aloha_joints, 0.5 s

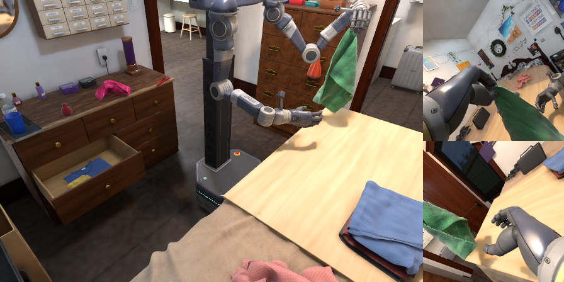R joints -17 2 27 81 86 -61 -10, 487 -54 632, 3 99 -14, 100 -3 0, 59, tips 15 10 125, 21 84 126, 4 84 126, -13 85 122, -28 86 109. L joints 26 52 2 86 91 -103 -42, 500 181 938, 22 -67 -70, -22 67 -71, 0, tips 16 -45 122, 21 -58 126, 4 -56 124, -12 -52 122, -27 -53 109. Torso joints 644. Base. Camera 853 -1168 1231, -54 61 -58, 75 66 0
[0.458, 0.914, 0.041, 1.508, 1.583, -1.805, -0.730, 0.00, 0.016, -0.045, 0.122, 0.021, -0.058, 0.126, 0.004, -0.056, 0.124, -0.012, -0.052, 0.122, -0.027, -0.053, 0.109, -0.293, 0.032, 0.475, 1.415, 1.507, -1.061, -0.175, 0.61, 0.015, 0.010, 0.125, 0.021, 0.084, 0.126, 0.004, 0.084, 0.126, -0.013, 0.085, 0.122, -0.028, 0.086, 0.109, 0.644, 0.000, 0.000, 0.000]

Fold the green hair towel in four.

[0.455, 0.913, 0.041, 1.511, 1.582, -1.803, -0.727, 0.00, 0.017, -0.057, 0.117, 0.020, -0.046, 0.122, 0.004, -0.054, 0.123, -0.012, -0.052, 0.122, -0.027, -0.053, 0.109, -0.293, 0.031, 0.475, 1.415, 1.506, -1.061, -0.174, 0.61, 0.015, 0.010, 0.125, 0.021, 0.083, 0.126, 0.004, 0.084, 0.126, -0.013, 0.084, 0.122, -0.027, 0.086, 0.110, 0.644, 0.000, 0.000, 0.000]
